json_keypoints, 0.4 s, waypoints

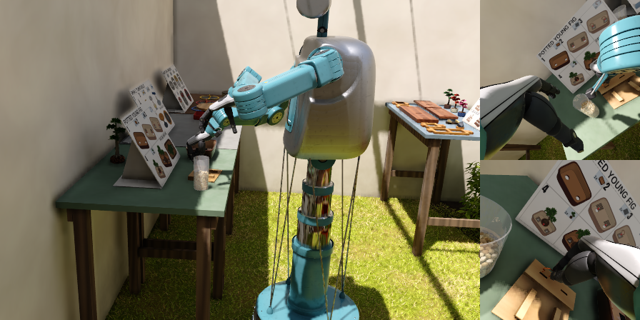R 500 -40 68, 0 0 -100, 99 -13 0, 0, tips 15 38 125, 17 51 126, 7 44 70. L 395 109 243, 0 0 -100, -100 0 0, 96, tips 15 12 123, 21 -106 124, 4 -106 125. Base. Camera 243 1847 678, 4 -95 -30, -100 -5 4
{"right": {"points": [499.5, -39.1, 187.6, 489.8, -38.3, 67.6, 509.6, -40.8, 67.6], "thumb": [15.0, 38.3, 124.8], "index": [16.6, 51.4, 125.6], "middle": [6.6, 44.1, 69.5]}, "left": {"points": [395.0, 109.0, 363.4, 336.9, 108.9, 243.4, 452.9, 108.9, 243.4], "thumb": [15.2, 12.0, 123.1], "index": [21.2, -105.7, 124.2], "middle": [4.1, -106.2, 125.3]}, "base": [0.0, 0.0, 0.000]}

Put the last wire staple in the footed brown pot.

{"right": {"points": [501.1, -75.2, 254.3, 491.5, -77.7, 134.3, 511.4, -80.3, 134.4], "thumb": [15.3, 43.7, 123.3], "index": [16.6, 48.3, 124.6], "middle": [6.6, 44.1, 69.4]}}
